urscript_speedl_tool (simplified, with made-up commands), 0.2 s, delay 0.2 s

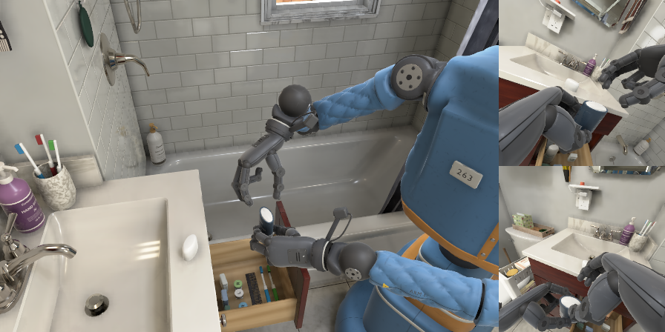R 26 555 574, 12 87 -48, -96 -2 -28, 47, tips 17 15 124, 26 78 125, 6 78 125, -13 40 66. L 38 648 555, -36 42 83, 93 5 37, 19, tips 17 -30 123, 25 -66 124, 6 -65 124, -14 -43 56. Camera 1070, 0 63 77, 100 0 0

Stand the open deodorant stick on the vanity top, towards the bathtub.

right: speedl(in_tool([-0.016, 0.001, 0.086, -0.02, 0.01, -0.01]), a=5)
right: rq_move(188)
right: set_thumb([0.005, 0.083, -0.020])
right: set_index([-0.005, -0.032, -0.010])
right: set_middle([0.000, -0.033, -0.015])
right: set_ring([0.001, 0.000, -0.007])
left: speedl(in_tool([0.000, 0.000, 0.000, 0.00, 0.00, 0.00]), a=5)
left: rq_move(244)
left: set_thumb([0.000, 0.000, 0.000])
left: set_index([0.000, 0.000, 0.000])
left: set_middle([0.000, 0.000, 0.000])
left: set_ring([0.000, 0.000, 0.000])
